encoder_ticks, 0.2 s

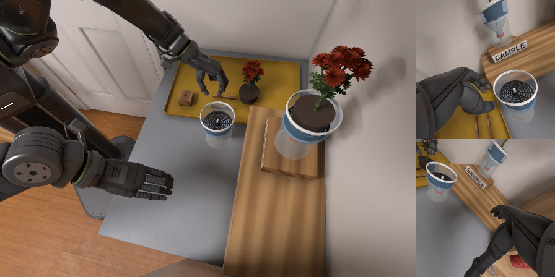R joints 94 -10 -88 68 -106 61 -145, 504 238 225, -3 1 -100, 66 75 -1, 81, tips 13 -28 92, 18 106 93, 3 107 94, -10 107 91, -25 103 73. L joints 137 14 122 125 -51 -49 -111, 377 531 183, 29 -11 -95, -66 -74 -12, 26, tips 13 -20 105, 20 -59 106, 5 -59 106, -8 -33 55, -18 -33 49. Torso joints 688. Base. Camera 712 302 680, -39 22 -89, 60 80 -6
3116,1930,1047,2824,847,2740,401,81,13,-28,92,18,106,93,3,107,94,-10,107,91,-25,103,73,3609,2212,3441,3465,1466,1491,787,26,13,-20,105,20,-59,106,5,-59,106,-8,-33,55,-18,-33,49,688,0,0,2048

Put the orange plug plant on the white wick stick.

3116,1931,1047,2825,848,2740,400,81,12,-28,92,18,107,93,3,107,94,-11,107,91,-25,103,73,3641,2354,3389,3435,1413,1412,813,26,13,-20,105,20,-59,106,5,-59,106,-8,-34,55,-18,-34,49,688,0,0,2048
